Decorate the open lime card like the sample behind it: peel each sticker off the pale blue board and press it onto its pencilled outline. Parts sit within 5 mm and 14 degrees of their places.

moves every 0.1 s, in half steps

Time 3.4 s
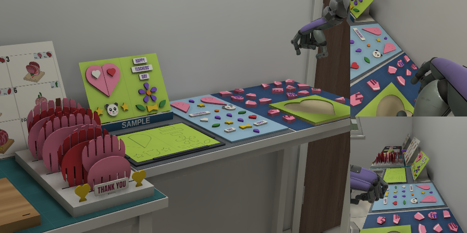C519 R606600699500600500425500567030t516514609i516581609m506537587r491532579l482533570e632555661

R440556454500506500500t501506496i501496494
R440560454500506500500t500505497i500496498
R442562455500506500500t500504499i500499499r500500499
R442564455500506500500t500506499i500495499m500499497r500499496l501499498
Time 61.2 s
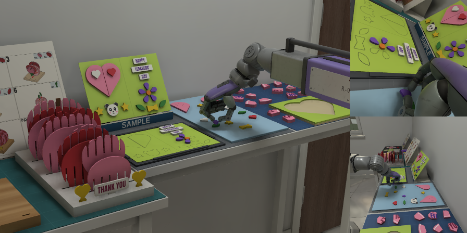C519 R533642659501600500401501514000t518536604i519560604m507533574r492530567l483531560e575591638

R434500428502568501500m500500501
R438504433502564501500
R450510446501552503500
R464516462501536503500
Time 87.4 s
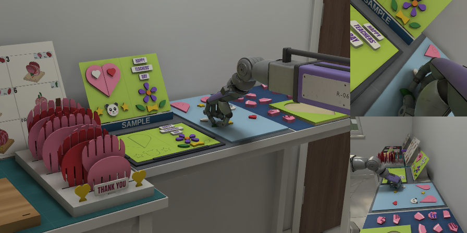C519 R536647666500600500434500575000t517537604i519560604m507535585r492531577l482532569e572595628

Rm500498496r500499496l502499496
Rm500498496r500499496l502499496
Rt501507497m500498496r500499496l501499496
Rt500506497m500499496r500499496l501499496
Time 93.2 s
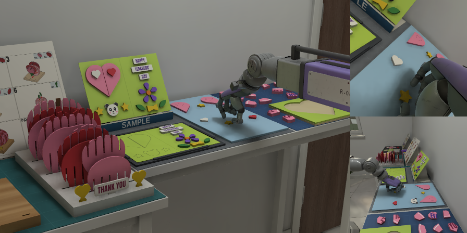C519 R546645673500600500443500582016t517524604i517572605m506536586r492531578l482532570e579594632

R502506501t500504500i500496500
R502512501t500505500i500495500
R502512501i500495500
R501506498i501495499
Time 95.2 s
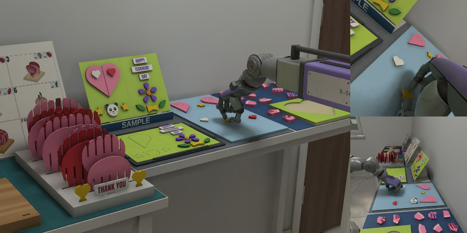C519 R545644672500600500443500582002t517531604i518564605m506533577r492529570l483531562e578593631

R456478447t501508497i502491496m500500496r500500496l501500497
R442486430t501509496r500500496
R433492418i501491495m501500497r500500496l501500498
R427498411m501500496l500500498
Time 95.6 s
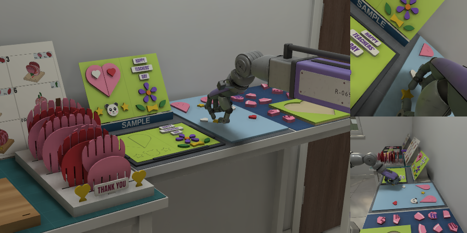C519 R534642660500600500443500582002t518531604i519564605m507533573r492529566l483531559e569591620

R426498410
R426500410
R427498411
R427498411
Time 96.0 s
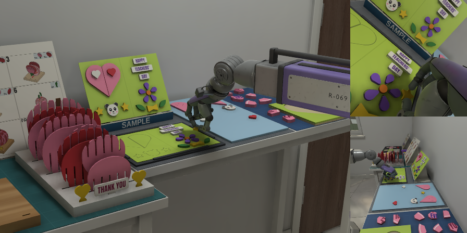C519 R519642642500600500443500582002t517531604i518564605m507533570r492529565l483531557e557591605

R426498410
R430500415
R436504420
R450510437
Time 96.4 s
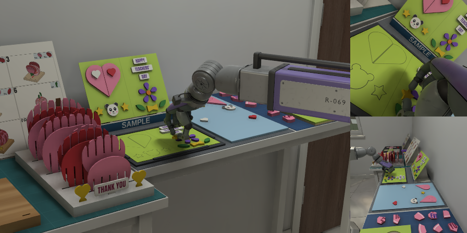C519 R505642625500600500443500582002t517531604i518564605m507533570r492529565l483531557e545591591

R463516455
R479518475
R492518489
R501516498
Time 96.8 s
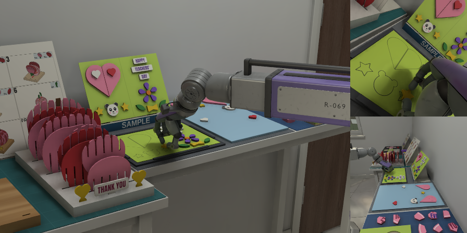C519 R499646618500600500443500582002t517531604i518564605m507533570r492529565l483531557e540594586

R504514502
R504510502
hold
hold
R502506501t501504498i501495498
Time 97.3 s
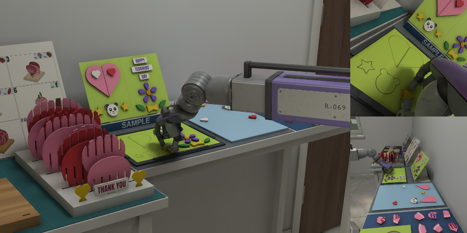C519 R499647618500600500443500582002t517531604i518564604m507533570r492529565l483531557e541595586

Rt500500501i500500501
R502502501t500499500i500501500
R502496501
R502488501t500498500i500502501
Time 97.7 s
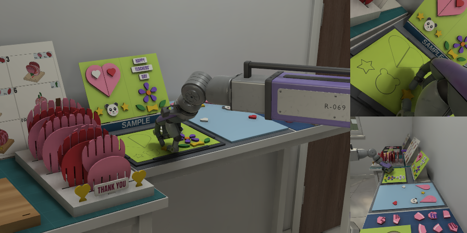C519 R499647618500600500443500582003t517530604i518564604m507533570r492529565l483531557e541595586

R503480504t500498500
R506474514t500495500i499506501m499501508r499501505l500500506
R511472531t500494500i499506501m499502509r499501506l500500505
R517480557m499502509l500501509
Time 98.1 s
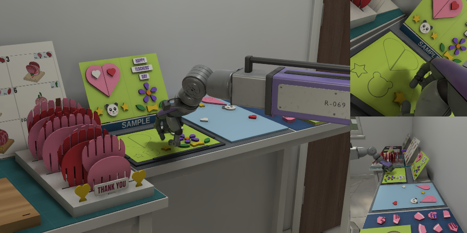C519 R500643621500600500443500582011t518526604i518569605m507533576r492529569l482531561e541592589

R525490581500502500500m500503508r500500506l500501505
R529496602500504500500m500501503r500500505
R531498612i500501500m500501503r500500505l500501502
R533498615502504501500m500501503r500501503l500501502
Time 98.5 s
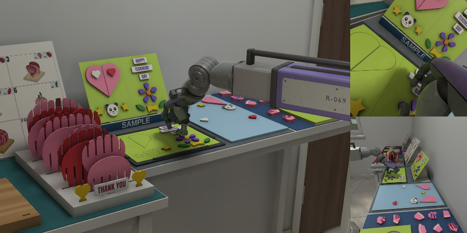C519 R505642639500600499444501583015t518523604i517571605m507535582r492530575l482532566e544591604

R534498618502504501500r500502503l500501505
R534498618502504501500
R534498618500504500500m500500503
R533498615500504500500
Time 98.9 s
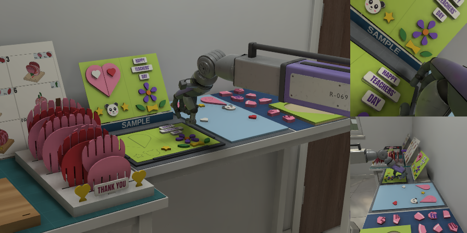C519 R512642663500600499446501584016t518523604i517572605m507536585r492532578l482532570e548591625

R533498615502504501500
R533498615503504499500
R534498618503504499500
R532498617502504501500
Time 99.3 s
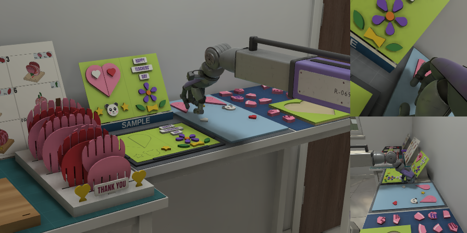C519 R518642687500600500448501586016t518523604i517572605m507536587r492532578l482532570e552591646

R533498613502504501500
R532502606502504501500
R529508597500504500500
R521516570500504500500
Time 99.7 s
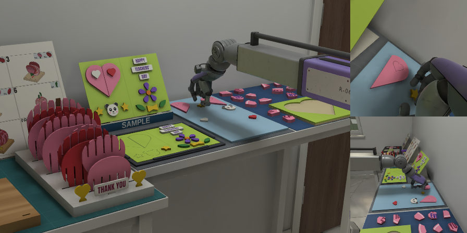C519 R524643708500600499451500587016t518523604i517572605m507536587r492532578l482532570e555592665

R514518546
R507512520
R503504506
hold
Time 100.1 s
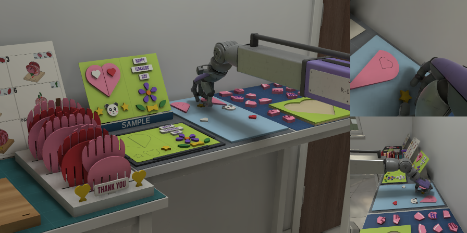C519 R526645715500600499451500587016t518523604i517572605m507536587r492532578l482532570e556594671

hold
hold
hold
R501496498
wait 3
R501504498t500504500i500496500
R501510498t500505500i500495500
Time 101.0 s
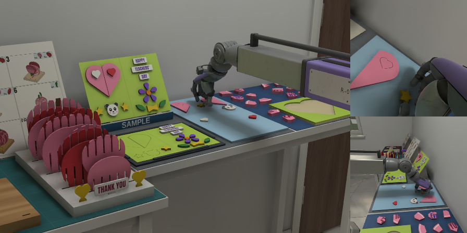C519 R526646714500600500451500587015t518524604i517572605m507536587r492532578l482532570e556594671

R503510499i500495500
R503504499i501495499
Rt500502499i501495499
Ri500500499
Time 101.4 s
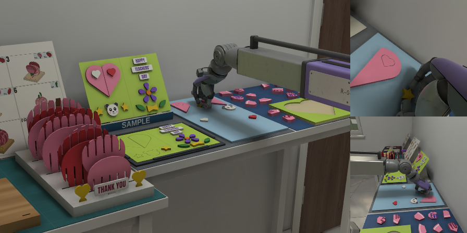C519 R526647714500600500451500587007t518529604i518566605m507536587r492532578l482532570e556596671

Rt500503500i500501500
Rt500503500
Rt500503500
Rt500501500
Rt500501499i500496499m500500499r500499498
Rt501504497i501493497m500498496r500499496l501499496
Rt501507496i502491496
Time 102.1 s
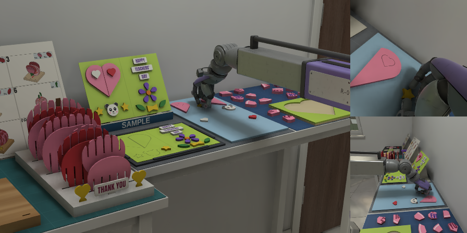C519 R526647714500600500451500587005t518531604i518566605m507536586r492531577l482532570e556596671

Rt501507497i501493497m500498496r500499496l502499496
Rt500508497i501493497m500498496r500499496l502500496
Rm500498496r500499496l502500496
Rm500499496r500499496l501499496
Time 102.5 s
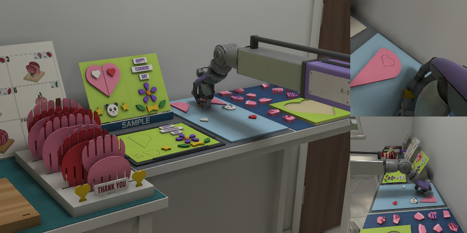C519 R526647714500600500451500587003t518531604i518565604m507533581r492530573l484531564e556595671

Rm500499496r500499496l500499496
R502500501i501492497m500499496r500499496l500499496
Rm500499496r500499496
Rm500499496r500499496l500500498
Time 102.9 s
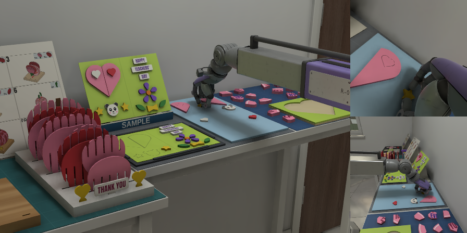C519 R526647714500600500451500587002t518531604i518565604m507532576r492529568l484530559e556595671

Rm500500496r500500496l500501498
hold
R503498499
R503490499m500501498r500500497
R499482493
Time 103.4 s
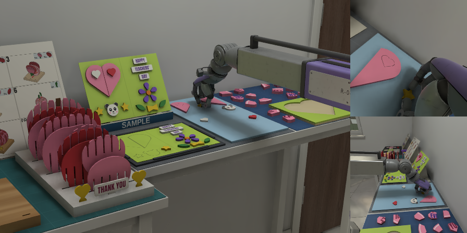C519 R526647714500600500451500587002t518531604i518565605m507532572r492529565l483531557e556595671

R497474480t501509496m500501498
R491474457502498501500
R484478432
R478486411500496500500
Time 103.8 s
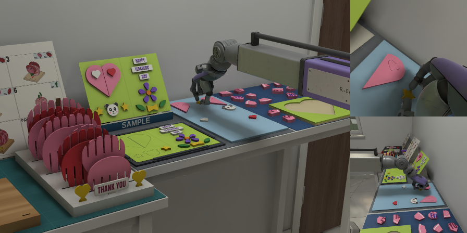C519 R524642707500600501451499587002t518531604i518565605m507533570r492529564l483531556e555592663

R473492397498496499500
R471496389498494499500
R469498388
R467498389500496500500
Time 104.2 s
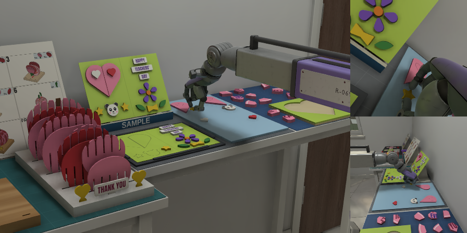C519 R518642686500600500448500585002t518531604i518565605m507533570r492529564l483531556e552591645

R464498390500496500500
R463498392500494500500
R461500391499494502500
R460498392
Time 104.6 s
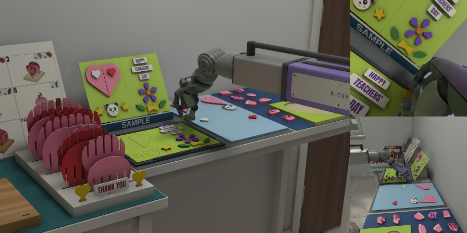C519 R510642664500600501445499584002t518531604i518565605m507533570r492529564l483531556e547591625

R457498393497496501500
R456498395498494499500
R456498397
R454498396500496500500
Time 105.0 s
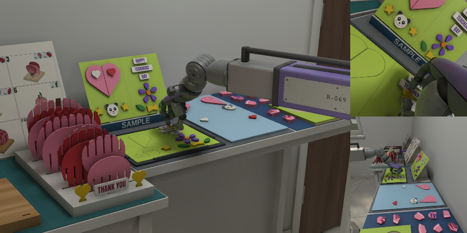C519 R501642643500600501443500582002t518531604i518565605m507533570r492529564l483531556e541591607

R451498397499496502500
R450500398497494501500
R448498397498494499500
R450500403500494500500
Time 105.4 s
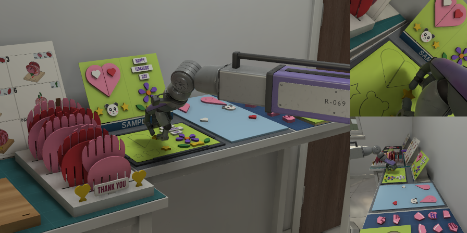C519 R491642622501600501440500580002t518531604i518565605m507533570r492529564l483531556e533591590

R452502413
R463510430497496501500
R472516451
R486518472
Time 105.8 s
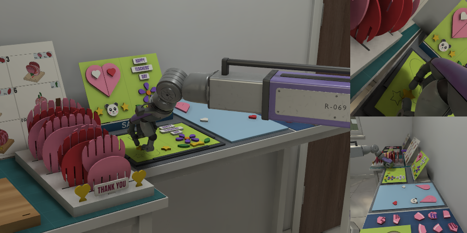C519 R482644607500600500438500579002t518531604i518565605m507533570r492529564l483531556e526592579

R495518488
R501514498
R502512501
R502508501
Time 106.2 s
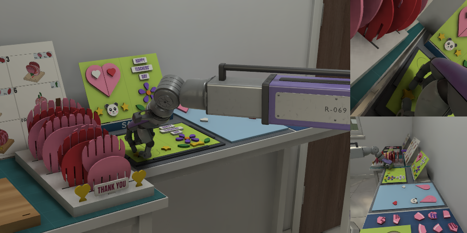C519 R481647605500600500438500579002t518531604i518565605m507533570r492529564l483531556e525595578

hold
R502504501
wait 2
R502506501t500504498i501496498r500500499
Rt500500501i500500501r500501500
R502502501t500499500i500501500r499500500
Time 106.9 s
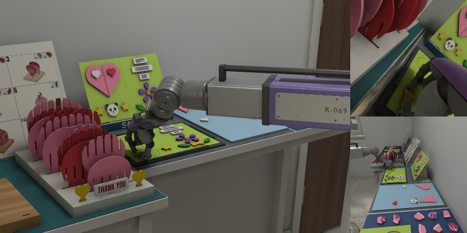C519 R481647606500600500438500579003t518531604i518565604m507533570r493529564l483531556e525596578

R502494501r500500499
R502486501t500498500i499502501r500500499
R505478503t500498500i499502501
R511474513t500494501i499505500m500501507r499501505l500500506
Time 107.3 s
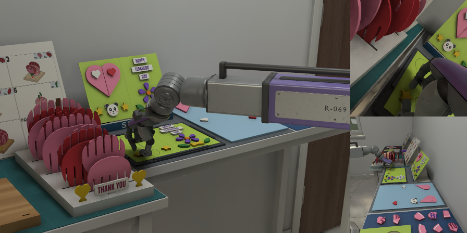C519 R482645606500600500438500579006t518529604i518567605m507533570r493529564l483531557e525594578

R520472527t499492501i499508500m500501511r499501506l500500505
R534478550t499491501i499511500m500502511l499501507
R548488571t499492502m499503510r500500506l500500507
R559494588r500500506
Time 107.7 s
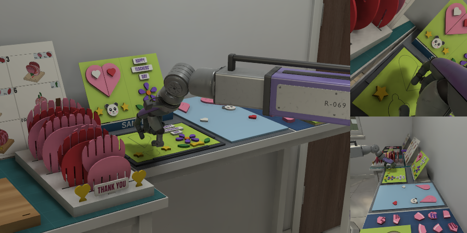C519 R489642617500600500438500579022t517519606i517577605m506535583r492530573l482531565e530591585

R565498599t499497501m500502505l500500505
R568498602502498501500r500501503l500501505
R570498603m500500501l500501502
R568498602r500501501l500501502
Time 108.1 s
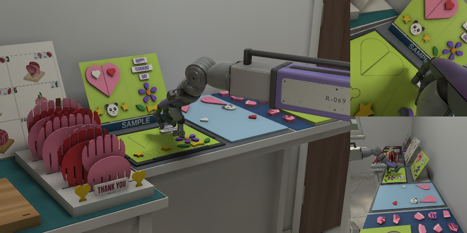C519 R502641637500600500437500578025t516517606i517578605m506536587r492530577l482532569e542591601

R568498602r499501501l500501502
R568498602
R568498602
R568498602
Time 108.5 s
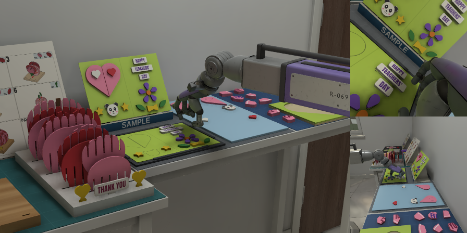C519 R515641657500600500437500578025t516517606i517578605m506536586r491531578l482532570e553591618

R568498602
R568498602
R568498602
R568498602
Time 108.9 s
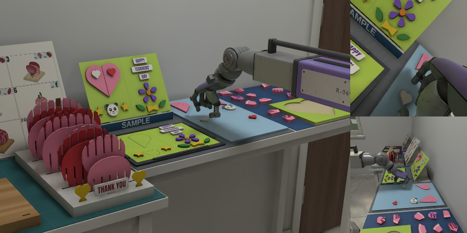C519 R529641678500600500437500578025t516517606i517578605m506536586r491531578l482532570e563591636

R568498602501498498500
R568498602
R567500599
R564504593
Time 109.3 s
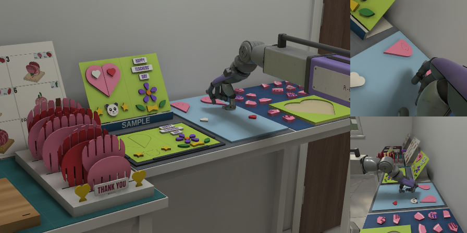C519 R542642698500600500436500577025t516517606i517578605m506536586r491531578l482532570e573591655

R555508584
R542514561
R528518540
R515514519
